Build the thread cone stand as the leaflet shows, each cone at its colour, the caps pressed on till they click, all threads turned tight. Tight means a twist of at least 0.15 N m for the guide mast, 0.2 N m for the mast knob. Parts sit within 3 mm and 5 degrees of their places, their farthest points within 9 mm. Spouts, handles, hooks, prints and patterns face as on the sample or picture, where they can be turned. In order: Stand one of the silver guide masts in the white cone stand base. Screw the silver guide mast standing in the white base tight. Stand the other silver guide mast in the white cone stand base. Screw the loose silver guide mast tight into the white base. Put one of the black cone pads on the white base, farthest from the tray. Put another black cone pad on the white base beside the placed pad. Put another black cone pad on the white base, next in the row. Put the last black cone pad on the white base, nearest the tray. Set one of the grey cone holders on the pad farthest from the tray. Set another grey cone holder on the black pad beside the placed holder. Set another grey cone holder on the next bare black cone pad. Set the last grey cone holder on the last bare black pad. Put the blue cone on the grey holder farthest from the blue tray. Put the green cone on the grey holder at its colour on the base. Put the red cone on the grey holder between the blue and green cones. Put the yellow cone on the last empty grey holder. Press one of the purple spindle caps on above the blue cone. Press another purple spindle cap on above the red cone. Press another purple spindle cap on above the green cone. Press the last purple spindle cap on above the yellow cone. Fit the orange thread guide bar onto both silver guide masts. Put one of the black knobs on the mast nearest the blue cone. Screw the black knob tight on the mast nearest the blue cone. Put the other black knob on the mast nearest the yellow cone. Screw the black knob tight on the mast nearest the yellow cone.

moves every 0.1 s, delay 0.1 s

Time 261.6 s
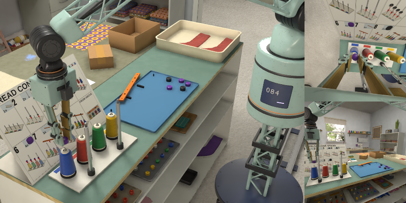C533 R426692488500600501554499584026e521561540

R500504499
hold
hold
hold
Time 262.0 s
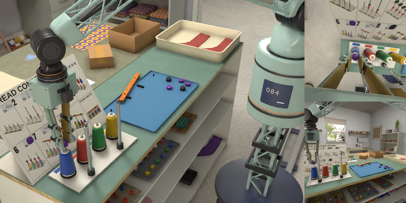C533 R426694487500600500554500584026e521562540

hold
R500505500
R500509500
R500511500
R500510500500500501500
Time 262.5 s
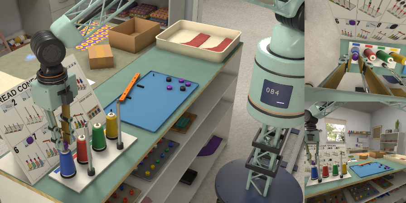C533 R426696487501600500554500584026e520563540

R500508500
R500507500
R500507500
R501507500
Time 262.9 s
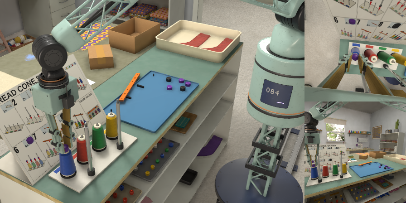C533 R426699487500600500554500584026e520564539

R500510500
R500512500
hold
hold
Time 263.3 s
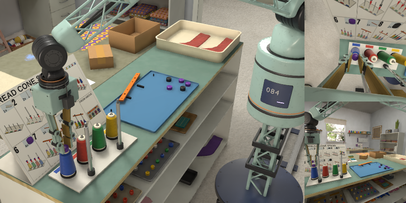C533 R426699487500600500554500584026e520565539

R500509500
R500506500
R500503500
R500500500
hold
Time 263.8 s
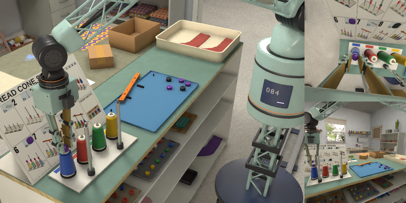C533 R426699487500600500554500584026e520565539

hold
R500500500500500500512
hold
hold
hold
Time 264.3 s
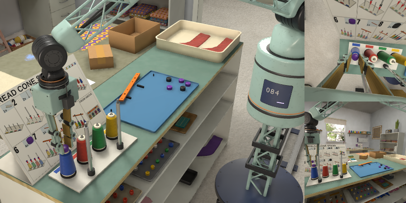C533 R426699487500600500554500584031e520565539

hold
hold
R501491502
R503482505
R509474514
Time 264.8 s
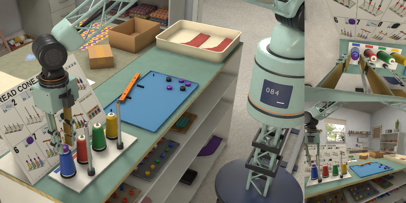C533 R426697487500600500554500584038e520564539

R515476523
R522481535
R528487544
R530494549
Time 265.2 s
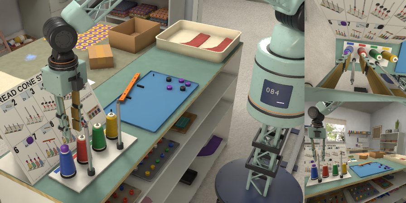C533 R434689499499600499554501584038e525548545

R531499549
R531504548
R531506548
R530506548
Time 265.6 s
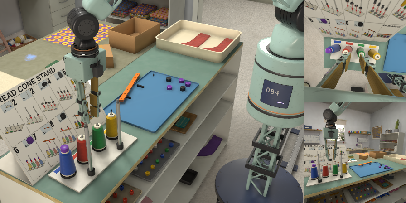C533 R445688516498600498554502584038e531531557

R530506548
R531507548
R531506549
R530506549
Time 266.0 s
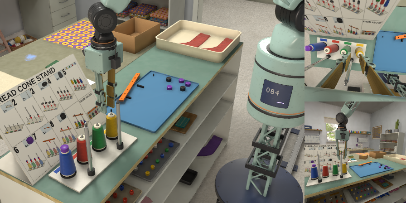C533 R458691536498600498554502584038e535521567

R530507548
R530507548
R531507548
R530506549
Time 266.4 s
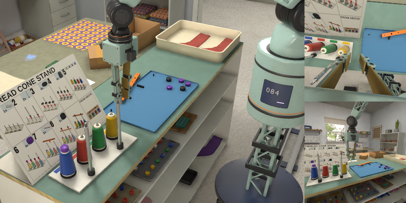C533 R472694559498600498554502584038e538513578

R530506548
R530507548
R530507548
R531507548
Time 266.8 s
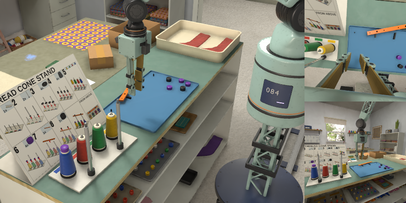C533 R485696579499600498554502584038e541508590

R530507548
R530506548
R530507548
R530509547
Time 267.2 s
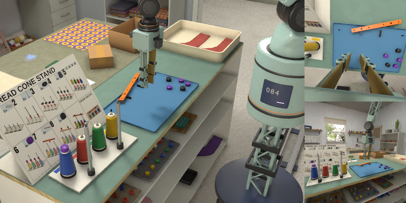C533 R496699597499600498554502584038e542505602

R530511547
R530512547
R530514547
R529518546
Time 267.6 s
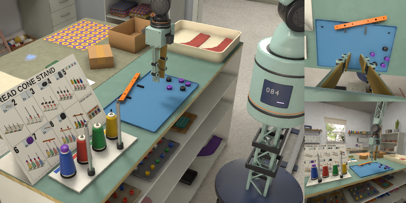C533 R509703617499600499554502584038e542505617

R527522544
R523524537
R517525528
R510523516501499499500
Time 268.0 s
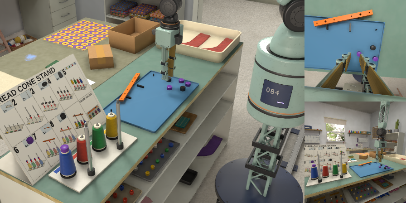C533 R520711635499600499555501584038e539510632

R505519507
R502513502
R500508501
hold
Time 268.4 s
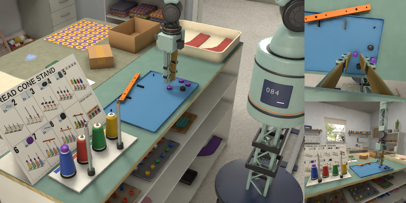C533 R524719639500600500554500584038e533516637

hold
hold
R499508500
R499516499
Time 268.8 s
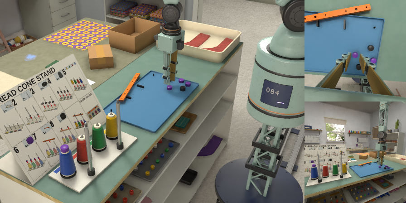C533 R523719639500600500554500584038e532517637

R499519500
R501516500
R501511500
R500507500
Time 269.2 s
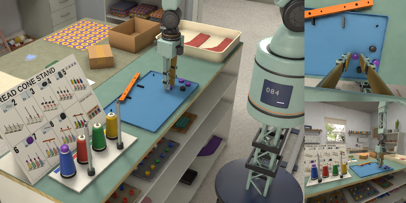C533 R523727639500600500554500584038e527523638

hold
R500500500
hold
hold
R500500500500500500481
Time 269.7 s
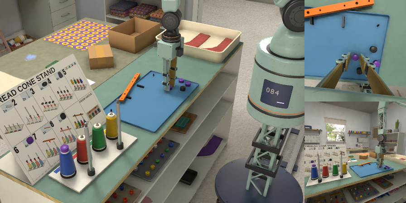C533 R523728639500600500554500584038e526525638

hold
hold
hold
hold
hold
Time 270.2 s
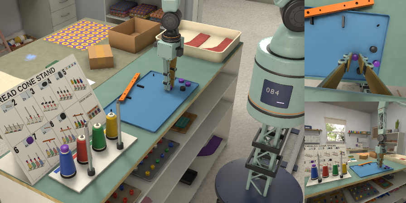C533 R523728639500600500554500584027e526525638

hold
R500500500500500500490
hold
hold
hold
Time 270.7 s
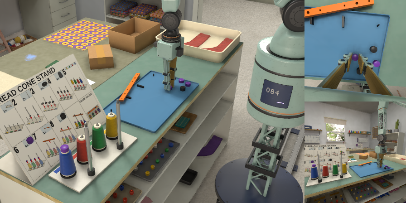C533 R523728639500600500554500584027e526525638

hold
hold
R498492498
R495484496
R491482492
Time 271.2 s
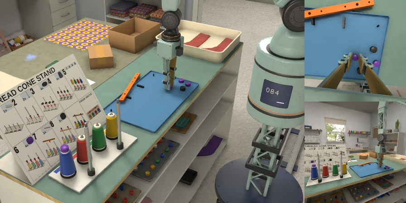C533 R523726638500600500554500584026e527524638

R487486489
R485487487
R485486487
R476484480
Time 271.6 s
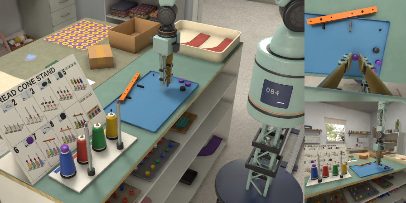C533 R517719634500600500554500584026e531518632

R466481469
R460481462
R459483461
R460485459
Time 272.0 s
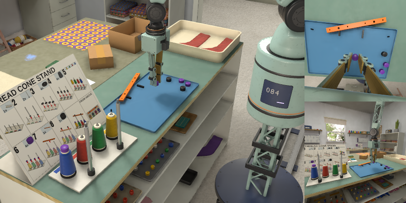C533 R506713623501600501554499584026e533513621

R462486458
R463488457
R463489456
R464490455
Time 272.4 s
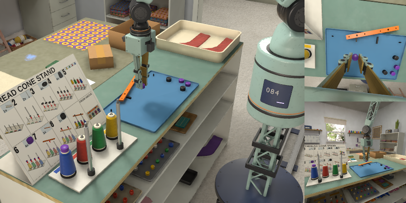C533 R489707606501600502554498584026e534513607

R465490454
R466490453
R468489453
R469490452
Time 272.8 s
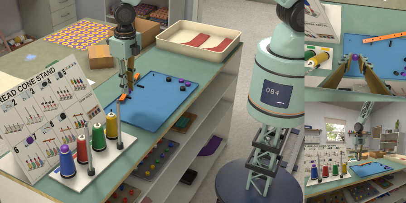C533 R475702587501600501554498584026e533515595

R470490451
R471490450
R472490450
R473490450
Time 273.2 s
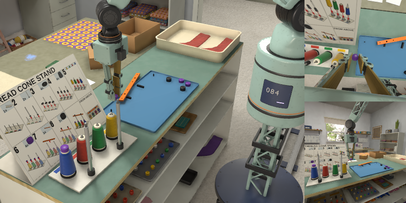C533 R461697564501600501554498584026e532519583

R474491449
R476491448
R477492447
R478492446
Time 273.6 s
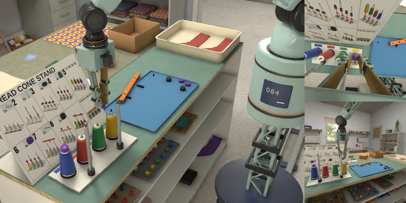C533 R451693546501600501554498584026e530525571

R479493446
R480496446
R482498446
R485502453
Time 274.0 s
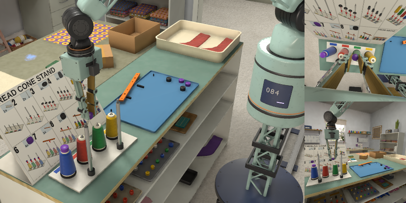C533 R442690520501600502554498584026e528534559

R489506462
R493509475
R496510487
R498508496
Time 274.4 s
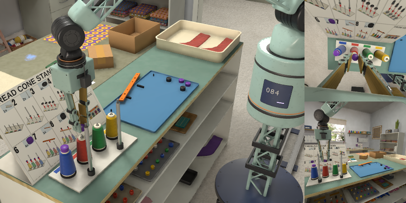C533 R438692506501600501554498584026e526543549

R499505500
hold
R500501500
hold
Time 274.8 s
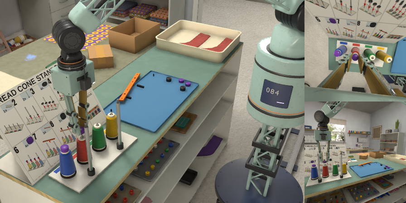C533 R437694505500600500554500584026e526544549

hold
R500504500
R500508501
R500511501
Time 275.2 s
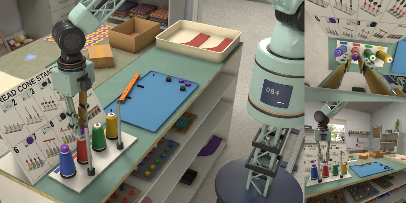C533 R437695505500600500554500584026e525545549

R500510500
R500508500
R500508500
R500508500
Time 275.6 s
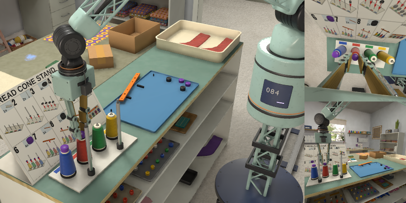C533 R437699505500600500554500584026e524547549

R500507500
R499509500
R499512500
hold
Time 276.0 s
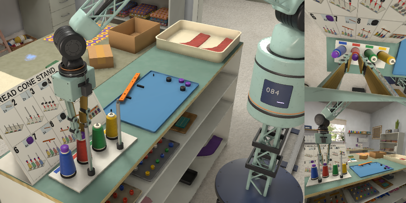C533 R438699505500600500554500584026e524547548

hold
R499510500
R499507500
R499503500
R499501500
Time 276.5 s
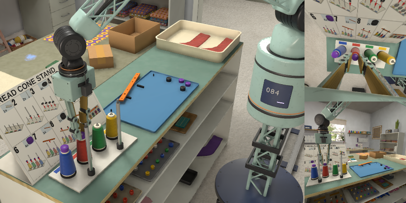C533 R438699505500600500554500584026e524547549

R499500500
hold
hold
R499500500500500501511
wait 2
